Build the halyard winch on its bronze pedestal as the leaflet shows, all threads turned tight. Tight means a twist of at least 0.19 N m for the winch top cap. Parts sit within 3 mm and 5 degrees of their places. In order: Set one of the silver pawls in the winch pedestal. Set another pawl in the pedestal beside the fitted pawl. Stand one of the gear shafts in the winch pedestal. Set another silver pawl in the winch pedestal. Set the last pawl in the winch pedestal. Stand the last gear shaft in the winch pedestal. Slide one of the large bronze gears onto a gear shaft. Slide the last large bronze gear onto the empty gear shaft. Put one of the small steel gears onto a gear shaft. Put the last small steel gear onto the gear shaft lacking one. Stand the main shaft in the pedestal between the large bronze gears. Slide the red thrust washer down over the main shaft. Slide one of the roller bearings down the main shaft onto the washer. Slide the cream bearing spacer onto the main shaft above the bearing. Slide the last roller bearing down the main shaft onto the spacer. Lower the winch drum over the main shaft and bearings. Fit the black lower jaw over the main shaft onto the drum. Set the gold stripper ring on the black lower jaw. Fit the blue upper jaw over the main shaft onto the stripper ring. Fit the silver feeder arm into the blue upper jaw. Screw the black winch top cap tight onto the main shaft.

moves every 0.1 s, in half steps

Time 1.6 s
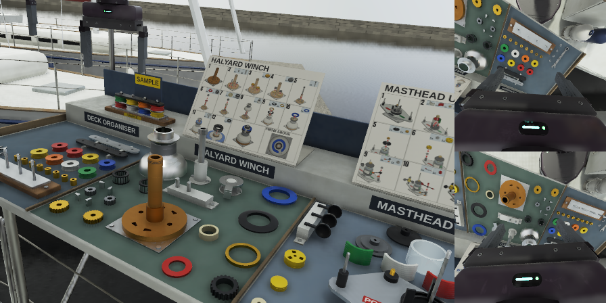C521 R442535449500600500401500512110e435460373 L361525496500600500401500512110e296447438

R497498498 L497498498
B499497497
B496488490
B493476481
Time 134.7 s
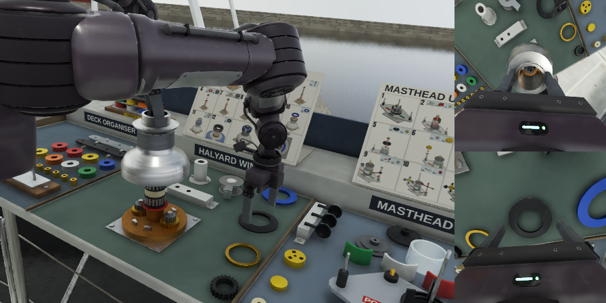C521 R531618450499600499559501580110e517515384 L468562439519598508540500408061e385472453

L496558495e520536514
L493540496e514524508
L492514498e507512504
L494496499e504504500
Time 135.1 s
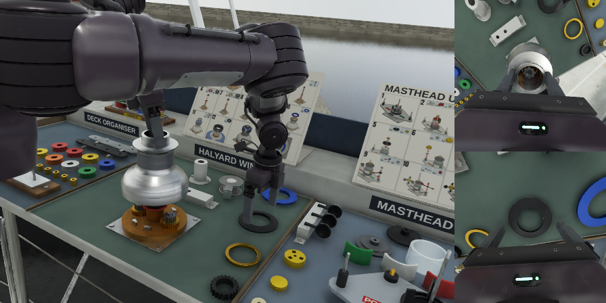C521 R531618450499600499559501580110e517515383 L468571438518598508540500408061e387478455

Le504500498
L497490498
hold
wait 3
L496488500
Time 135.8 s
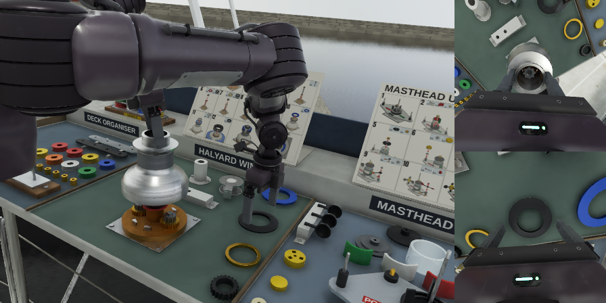C521 R531618450499600499559501580110e517515384 L468571439518598508540500408061e388478455

hold
hold
hold
L495498497501500498500
L493508496
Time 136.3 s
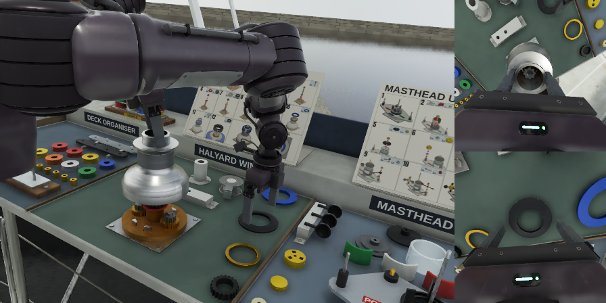C521 R531618450499600499559501580110e517515384 L468571439519598508540500408061e387478455

L493510496501500498500
L495510497
L497526498
L497544498
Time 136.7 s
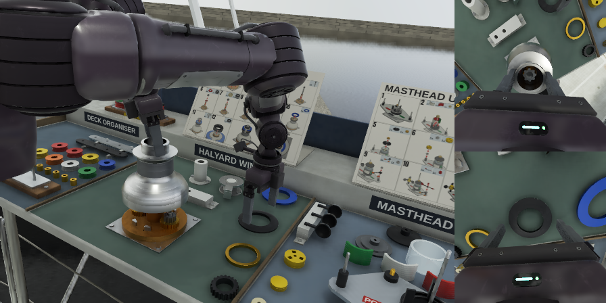C521 R531618450499600499559501580110e517515384 L468577438520598508540500408061e389481456

L495552497e520528502
L495550497e521528501
L495532497e516522500
L497514498e509514501
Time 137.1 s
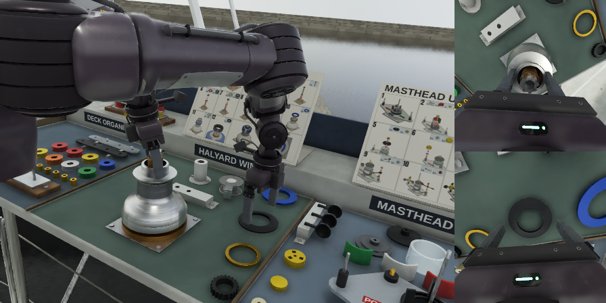C521 R531618450499600499559501580110e517515384 L468589438519598509540500408061e392487457

Le505506499
L495494497
hold
hold
L497490498
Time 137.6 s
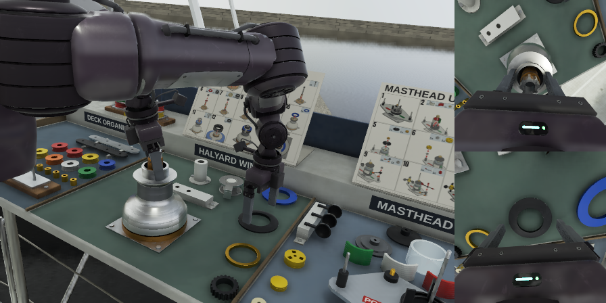C521 R531618450499600499559501580110e517515384 L468590438520598508540500408061e392488458

hold
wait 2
R497504498501500498500 L497498498501500498510
R497512498 L497498498501500498508
R497518498
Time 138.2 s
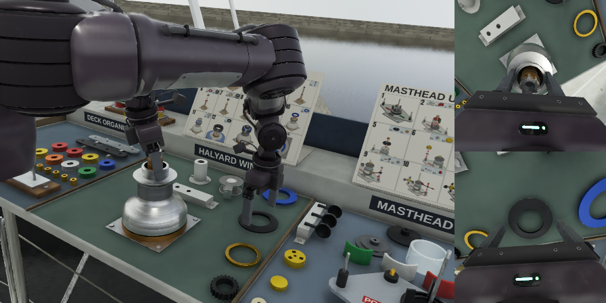C521 R531620449500600500559500580110e517516384 L468590438520598509540500408068e392488458

R497522498
R497520498
R498516499503500499479
L496500500
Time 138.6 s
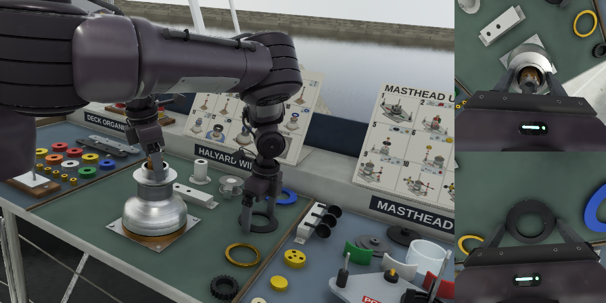C521 R531625450500600500559500580110e517519385 L468590438520598509540500408069e392488458

R498500496
hold
L498496499
L498478499499500502500
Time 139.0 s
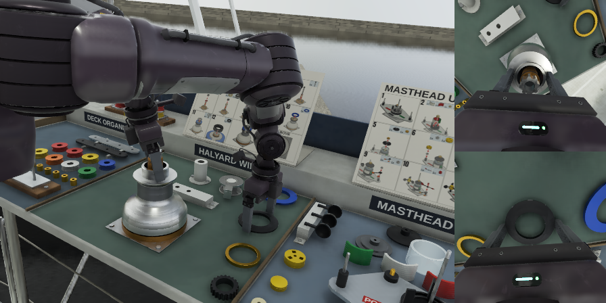C521 R531625449500600501559500580103e517519384 L468590438520598509540500408069e392488458

L492462498500500500511
L470464492502506497500
L446474489503512495500
L434486505502514492500
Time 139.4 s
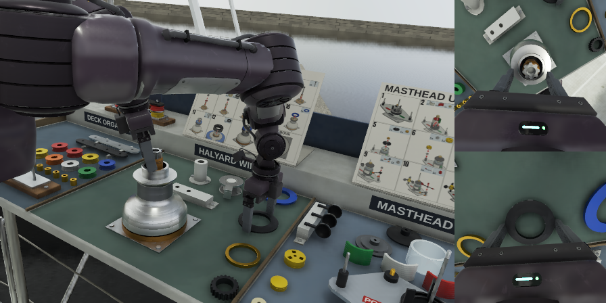C521 R531625449500600501559500580103e517519384 L462583437522597509536500407069e385484459

R497496498 L432498529503512490500
R497478498 L439512552503508490500
R494454499 L449522570503504490500e417516523
R477434496 L465532584502500492500e431524519
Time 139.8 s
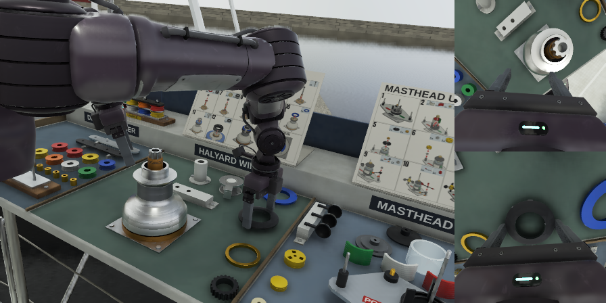C521 R531620449500600501559499580103e518516383 L449585448530595510529500404080e366485465

R454422491499500502500 L479540594502498492500e449534516
R437412488 L490548599503494490500e466538515
R425408486501502503500 L499550599503492490500e476552516
R418408486 L504550595502490492500e488564516
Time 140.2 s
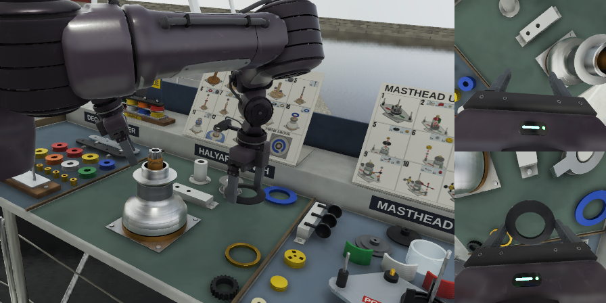C521 R518602447499600502560499580103e522506376 L447595469536593513533500406080e357494468

R416408485e495446492 L506550592504490493500
R411408485499500502500e485428498 L508544581504492493500
R406412482e477422503 L508536565503492495500e511540504
R405424481499500502500e474434505 L506518534e507530504
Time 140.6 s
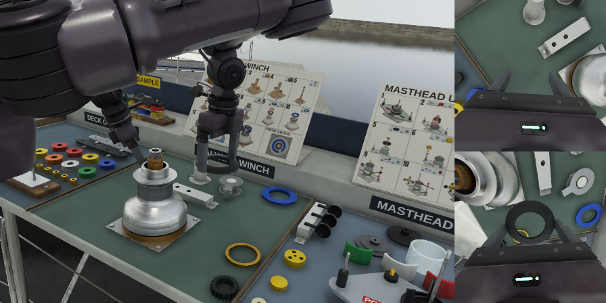C521 R499582444499600502560499580103e520491374 L449606488538591517539500408080e357504470

R402436481e471444510 L500504507e503512502
R398456479e467454520 L498498499
R397476478498500499500
R403496480497500498500
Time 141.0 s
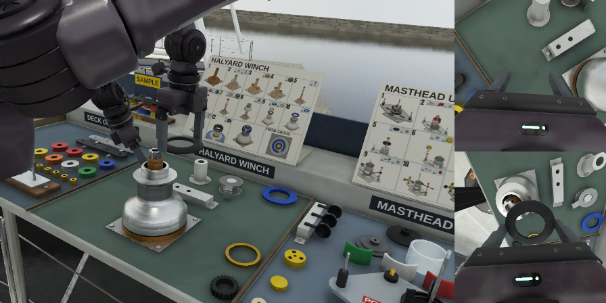C521 R478572440499600502560499580103e513481377 L449606489539591517540501408080e357505470

R418512482497498498500
R452522490
R484530495
R500538496
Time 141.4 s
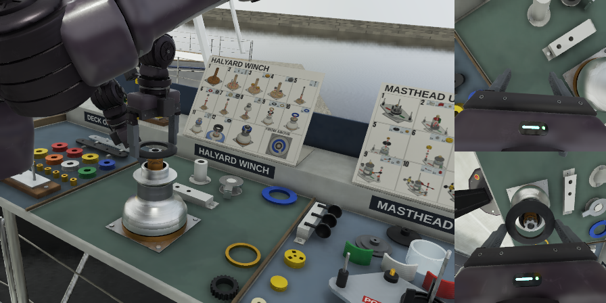C521 R466577438500600500559500580103e510483383 L449607489539591517540500408080e357505470

R502542497
R501526498
L499498497
hold
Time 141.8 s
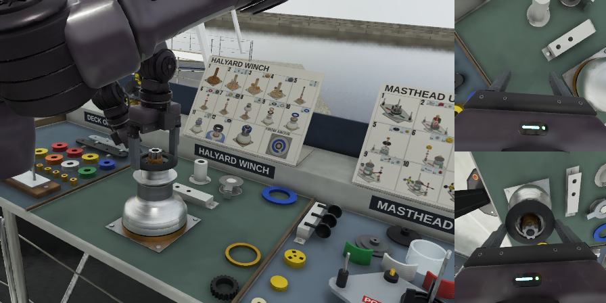C521 R466583438500600500560500580103e510486385 L449607489539591517540501408080e357505470

hold
hold
hold
L501498498
L502498497
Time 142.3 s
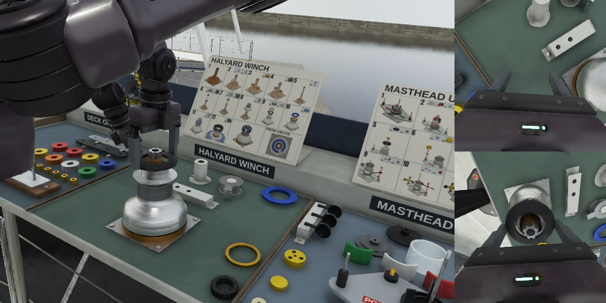C521 R466583438500600500559500580103e510486385 L449607489539591517540501408080e357505470

hold
hold
hold
R500506496
R503512495
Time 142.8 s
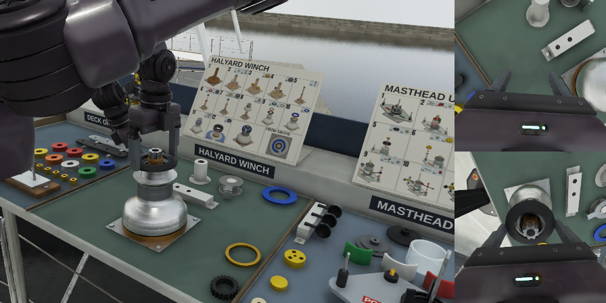C521 R467584438500600500559500580103e510486385 L449607489539591517540501408080e358505470

R502514497
R501514498
R499520497
R499524497
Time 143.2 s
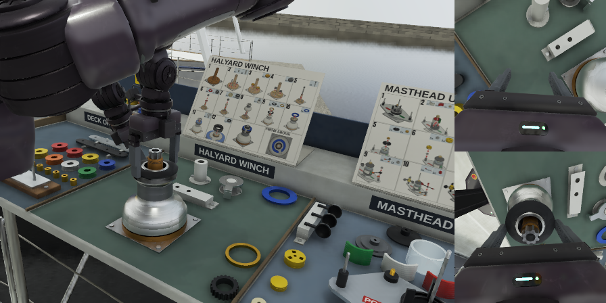C521 R467588438500600500559500580103e511489385 L449607489539591517540501408080e358505470

R499520497
R499514497
R499506497
hold
R499500497500500500500
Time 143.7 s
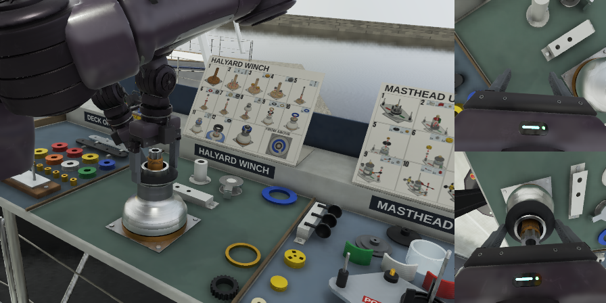C521 R467591438500600500559500580103e511490386 L449606489539591517540501408080e358505470

L500500500
hold
R499502497500500500510
hold
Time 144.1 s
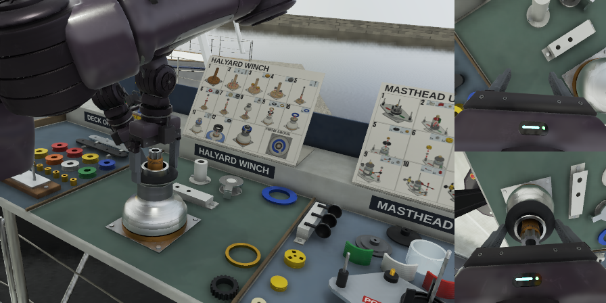C521 R467591438500600500560500580103e511490386 L449607489539591517540501408080e358505470

hold
L499498497
R499494497
R499476497
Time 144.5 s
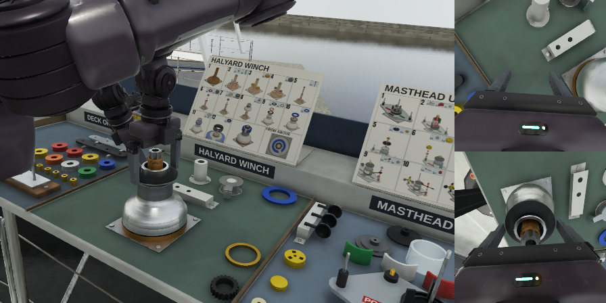C521 R467591438500600500559500580110e511490386 L449607489539591517540500408080e358505470

R503462495
R525474478e516482470
R552498459500498500480e530490453
R573520450e545510440
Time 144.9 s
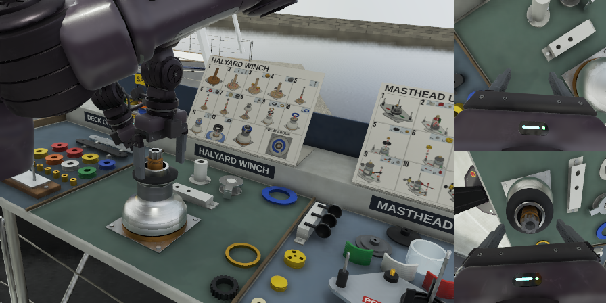C521 R472586434500600500559500581110e514487379 L449607489539591517540500408080e358505470

R583538449502498501500e547524437
R589552452e539528442
R591558456e534534446
R591564461e534552446
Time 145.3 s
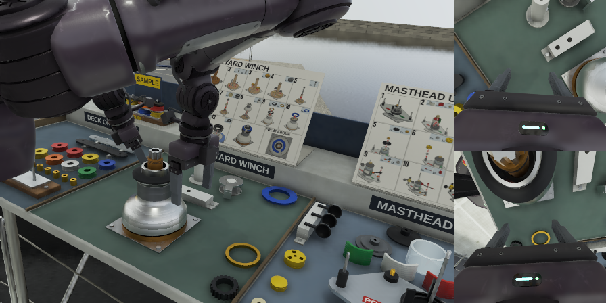C521 R492597424499600501558500581090e524493365 L449607489539591517540501408080e358505470

R590568462498502499500e531564451
R589566464e523558458
R582562467501502498500e517550456
R573554471501502498500e510550467
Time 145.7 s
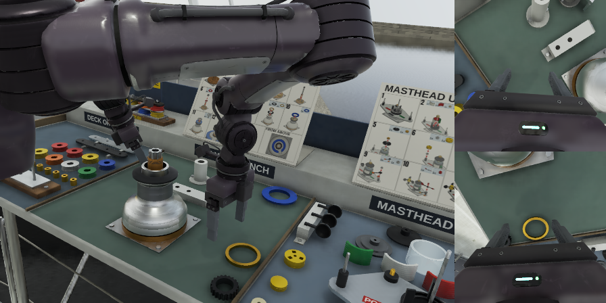C521 R512612416500600500559500581090e530505354 L449607489539591517540501408080e358505470

R557542478e507544476
R530524488e504528486
R508508495e501514498
Re499504506
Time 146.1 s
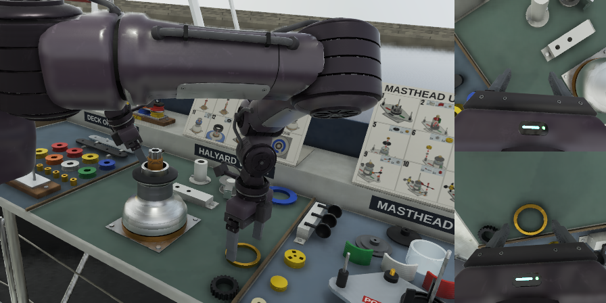C521 R520619413500600500559500580090e531512349 L450607489538591517540501408080e358505470

hold
R497500498
R497508501500502500500
R497520501
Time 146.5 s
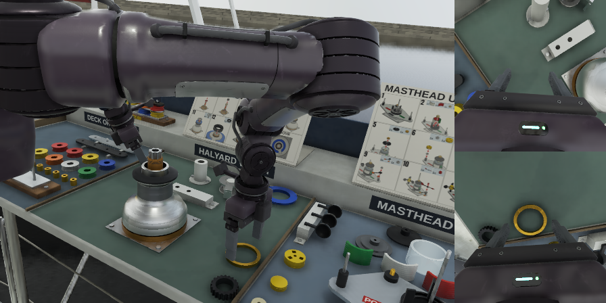C521 R520619413500600500560500580090e531512349 L449607489539591517540501408080e358505470

R496524500
R498524499498500499474
R498514499
hold
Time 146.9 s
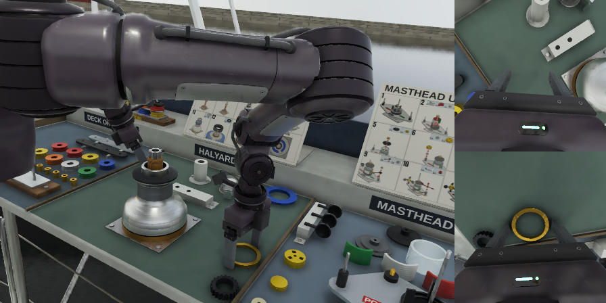C521 R520624413500600499560500580090e530514352 L449607489539591517540501408080e358505470

R497498498
hold
hold
R498496499
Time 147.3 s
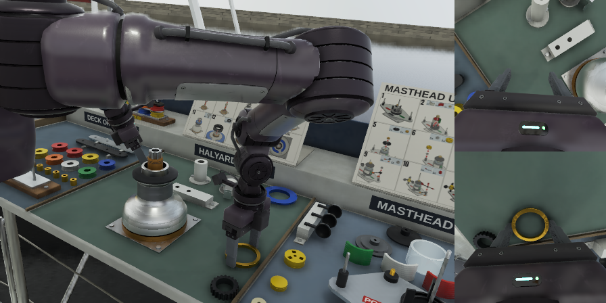C521 R520624413500600499560500580076e530514352 L449607489539591517540501408080e358505470

R498478499
R496454500
R479436508502500501500
R460424516
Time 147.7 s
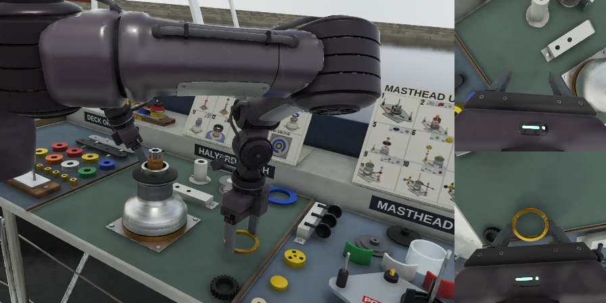C521 R517614415500600500560500580076e531511350 L450607489539591517540501408080e358505470

R446416524e496464519
R439414529502500501500
R433412530e491458532
R429410530501500503500e482446545
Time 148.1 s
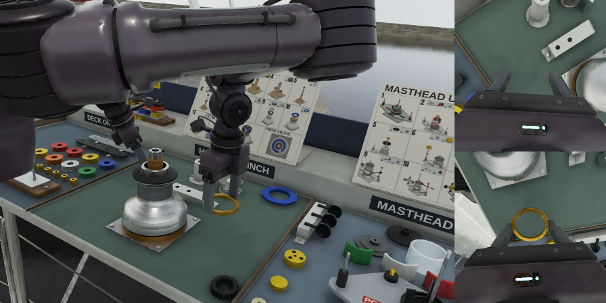C521 R504595421499600501560499580076e529503354 L449606489539591517540501408080e358505470

R425412532e475430550
R422416533e467428552
R421422535e462434552
R420434534e457440553
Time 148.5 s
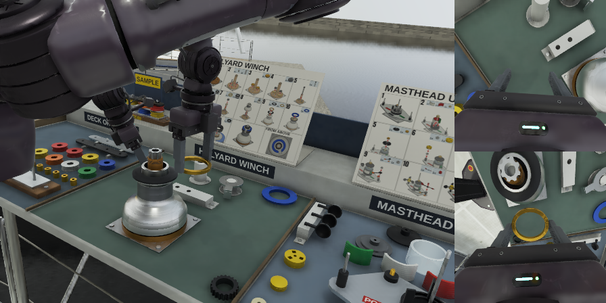C521 R487577429499600501560500580076e523488364 L449607489539591517540501408080e358505470

R417452535e451448559
R417470535498500499500e451468567
R422492533e455490569
R434508529499500497500e458500563
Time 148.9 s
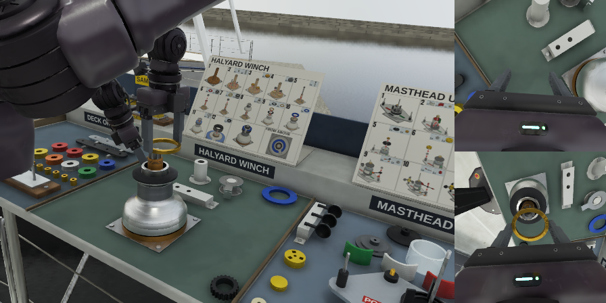C521 R470573437500600500560500580076e512480377 L449607489539591517540501408080e358505470

R460520516
R488528505500500500500
R500538496
R503540495
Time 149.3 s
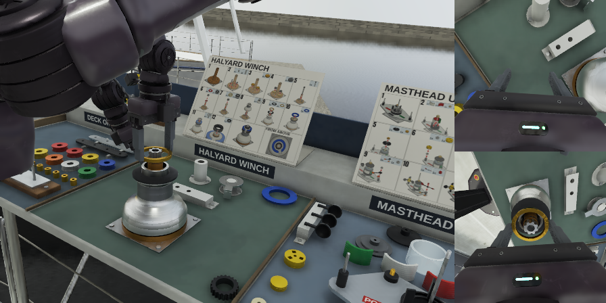C521 R466580438500600499560500580076e509483384 L449607489539591517540501408080e358505470

R502526497
hold
hold
hold
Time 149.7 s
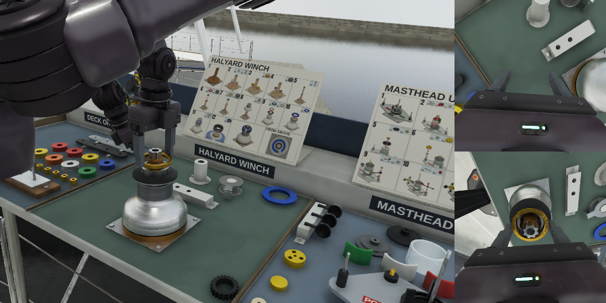C521 R466582438500600500560500580076e510485384 L449607489539591517540501408080e358505470

R500506496
R500514496
R499518497
R501516498
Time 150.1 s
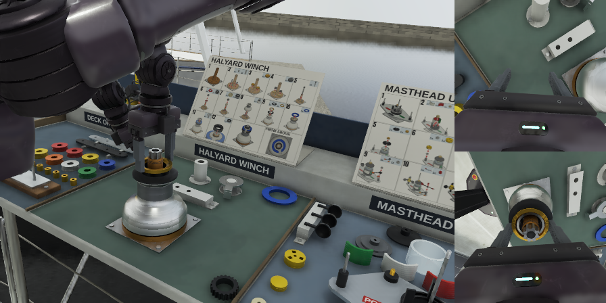C521 R467586438500600500560500580076e510486385 L449607489539591517540501408080e358505470

R499516497
R499514497
R499508497
hold
hold
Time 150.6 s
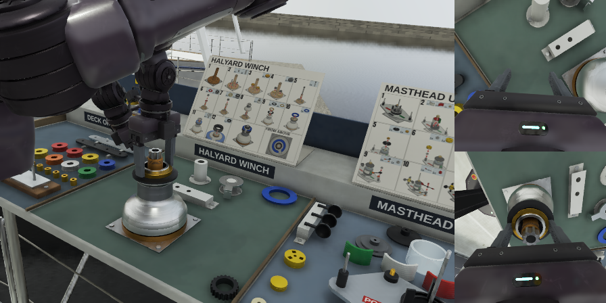C521 R467588438500600500560500580076e510488386 L449607489539591517540501408080e358505470

R499500497502500501510
R499500497502500501509
hold
hold
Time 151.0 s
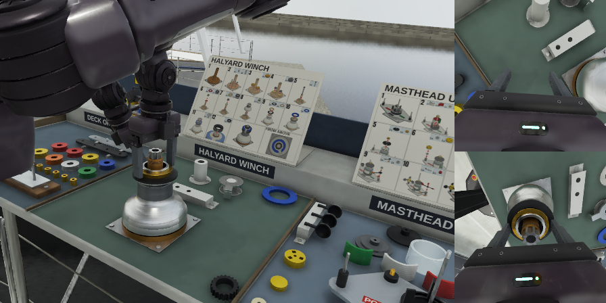C521 R467588438500600500560500580085e510488386 L449607489539591517540501408080e358505470

R499488497
R499466497
R515458495502502501525
R540468487504508505500
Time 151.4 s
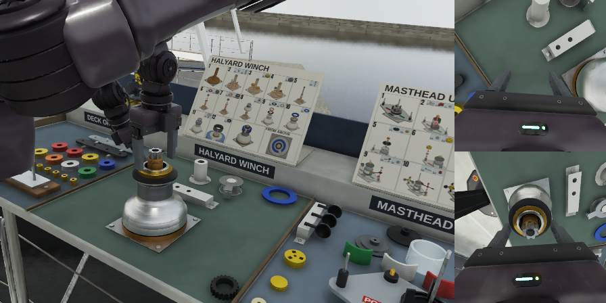C521 R468583438499600501561500579085e511485383 L449607489539591517540500408080e358505470

R564482487507514509500
R581496497508520510500
R588506512510526511500e532516449
R586516528511530509500
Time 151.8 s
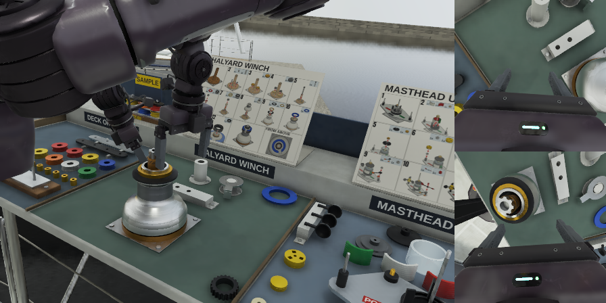C521 R484582438493599507572500569110e520488369 L449607489539591517540501408080e358505470

R583524540511534509500
R583532549514538508500
R581538555515540506500
R580542557513540505500
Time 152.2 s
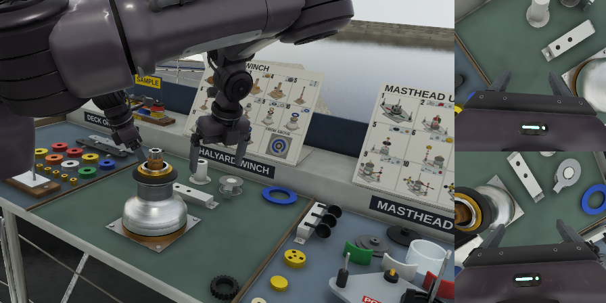C521 R503589449490598519588500547110e524495366 L449607489539591517540501408080e358505470

R579544558513542505500
R577544562516542505500
R576544564517542503500
R574546564516542500500
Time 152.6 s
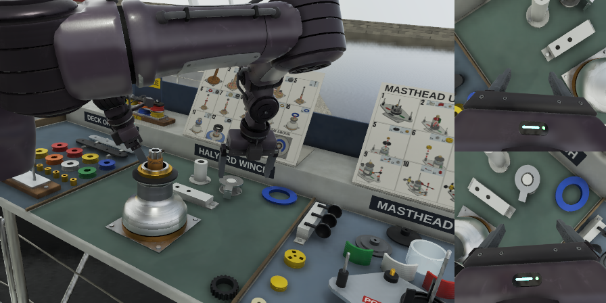C521 R522599462494595532599500516110e525504369 L449607489539591517540501408080e358505470

R572546563516542500500
R570544562515542497500
R568540561515540497500
R563538558515538497500
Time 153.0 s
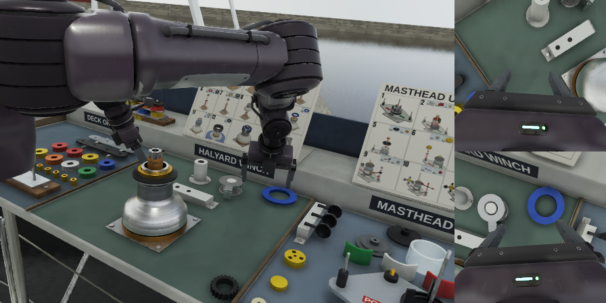C521 R538609476506591542599500485110e521515378 L449607489539591517540501408080e358505470

R556536551514534496500
R545530545512528495500
R530520532509520496500
R508506514504510498500
